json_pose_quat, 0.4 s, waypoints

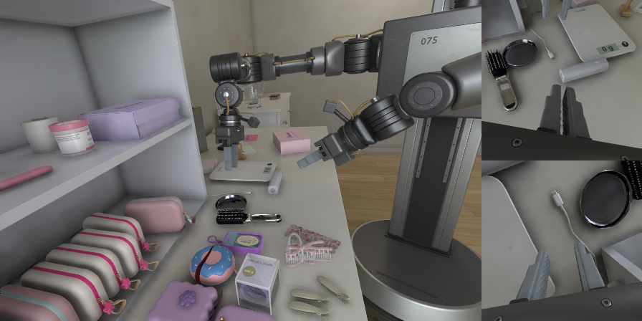R 525 -467 82, 19 6 -98, 93 32 20, 32. L 480 -246 117, 11 -80 -59, -98 1 -20, 5. Camera 995 17 368, -67 -64 -38, -65 75 -10
{"right": {"position": [0.525, -0.467, 0.082], "rotation": [0.060, 0.579, 0.809, 0.082], "gripper": 0.032}, "left": {"position": [0.480, -0.246, 0.117], "rotation": [0.254, 0.595, -0.663, 0.375], "gripper": 0.005}}

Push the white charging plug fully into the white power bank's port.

{"right": {"position": [0.530, -0.423, 0.056], "rotation": [0.011, 0.506, 0.862, 0.015], "gripper": 0.028}, "left": {"position": [0.489, -0.274, 0.081], "rotation": [0.285, 0.661, -0.552, 0.421], "gripper": 0.000}}
